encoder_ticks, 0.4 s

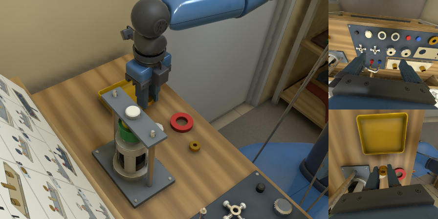R joints 0 25 70 0 -96 -104, 585 -216 77, -1 0 -100, -97 -23 1, 25. L joints 1 0 123 0 -107 -1, 467 221 185, 28 0 -96, 0 100 0, 94. Torso joints 757. Base. Camera 916 297 703, -41 -54 -73, -84 54 6
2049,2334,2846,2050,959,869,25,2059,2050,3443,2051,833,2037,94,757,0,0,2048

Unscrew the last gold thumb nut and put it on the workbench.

2051,2347,2713,2049,1084,952,14,2059,2049,3443,2051,833,2037,94,757,0,0,2048
